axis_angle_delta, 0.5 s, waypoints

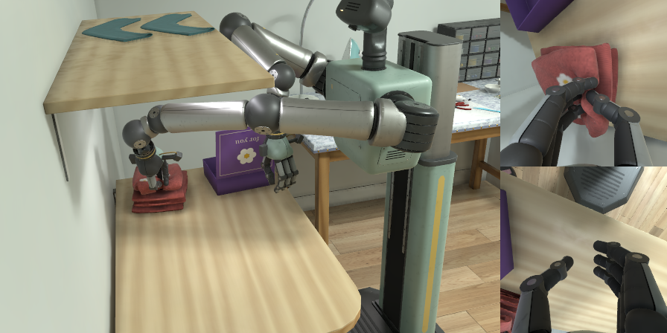R 332 -27 98, 0 0 -100, -41 91 -1, 30, tips 0 -25 145, 23 23 147, 0 23 146, -23 22 147. L 664 -165 101, -18 -51 -84, 28 79 -54, 1, tips 0 12 142, 23 11 141, 0 -6 148, -23 4 144. Base. Camera 708 1235 750, -21 -89 -41, -97 25 -5

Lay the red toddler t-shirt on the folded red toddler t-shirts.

right position: 0.0 0.0 0.0; gripper: 3.1; thumb: 0.0 0.0 0.0; index: 0.0 0.0 0.0; middle: 0.0 0.0 0.0; ring: 0.0 0.0 -0.1
left position: 0.1 0.2 -0.1; rotation: 0.01 -0.02 -1.00 1.4; gripper: 0.0; thumb: 0.0 -1.5 -0.7; index: 0.0 0.0 0.0; middle: 0.0 1.7 -0.8; ring: 0.0 0.5 -0.2
